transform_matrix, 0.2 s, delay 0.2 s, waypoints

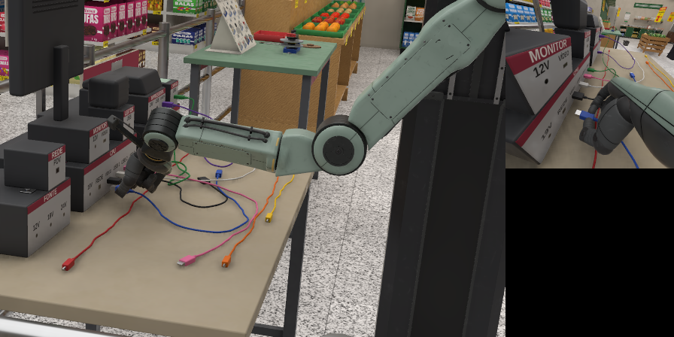R -46 -707 24, -4 -49 -87, -100 7 1, 2, tips 24 40 128, 25 69 131, 8 54 75, -14 52 67. Base. Camera 1489 -181 574, -95 -15 -28, -18 98 7
matrix: -0.054 -0.998 -0.043 -0.046 -0.869 0.069 -0.490 -0.707 0.492 0.011 -0.871 0.024; gripper: 0.002; thumb: 0.024 0.040 0.128; index: 0.025 0.069 0.131; middle: 0.008 0.054 0.075; ring: -0.014 0.052 0.067
base: 0.000 0.000 0.000

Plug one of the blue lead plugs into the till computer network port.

matrix: -0.009 -0.998 -0.060 -0.047 -0.891 0.035 -0.452 -0.721 0.453 0.050 -0.890 0.024; gripper: 0.000; thumb: 0.024 0.049 0.124; index: 0.026 0.060 0.127
